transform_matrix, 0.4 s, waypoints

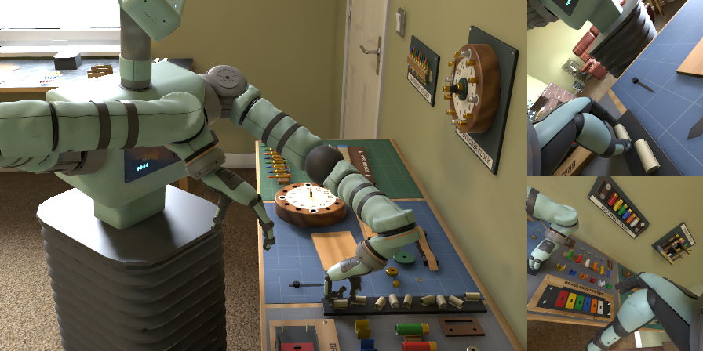R 468 -150 276, 1 0 -100, 99 17 1, 81, tips 13 -10 103, 18 89 104, 3 90 105. L 517 88 22, 0 0 -100, 77 64 0, 11, tips 13 -21 105, 13 -53 106, 5 -37 62. Base. Camera 1002 -752 753, -57 70 -42, 78 63 -1
right matrix: -0.172 0.985 0.007 0.468 0.985 0.172 0.000 -0.150 -0.002 0.007 -1.000 0.276; gripper: 0.081; thumb: 0.013 -0.010 0.103; index: 0.018 0.089 0.104; middle: 0.003 0.090 0.105
left matrix: -0.639 0.769 0.001 0.517 0.769 0.639 0.000 0.088 0.000 0.001 -1.000 0.022; gripper: 0.011; thumb: 0.013 -0.021 0.105; index: 0.013 -0.053 0.106; middle: 0.005 -0.037 0.062
base: 0.000 0.000 0.000

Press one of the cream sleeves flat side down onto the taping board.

right matrix: -0.172 0.985 0.007 0.468 0.985 0.172 -0.001 -0.150 -0.002 0.007 -1.000 0.275
left matrix: -0.740 0.673 0.003 0.512 0.673 0.740 0.008 0.096 0.003 0.008 -1.000 0.064; gripper: 0.000; thumb: 0.013 -0.030 0.103; index: 0.013 -0.045 0.104; middle: 0.005 -0.037 0.059
